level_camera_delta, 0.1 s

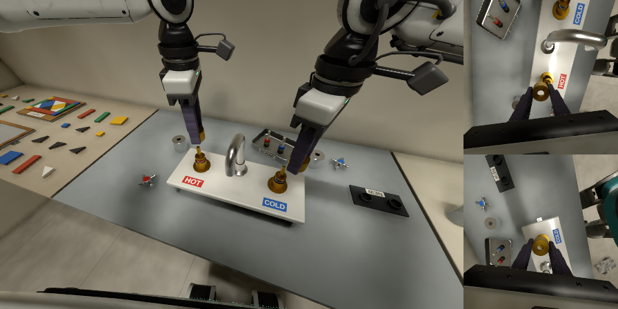R 151 262 228, 1 100 -1, -68 0 -74, 40. L -94 263 328, 0 100 1, 2 1 -100, 40. Base. Camera 442, 0 73 69, 100 0 0

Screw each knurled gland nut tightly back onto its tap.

R479495506501490501486 L502494478499497500487 B500500500
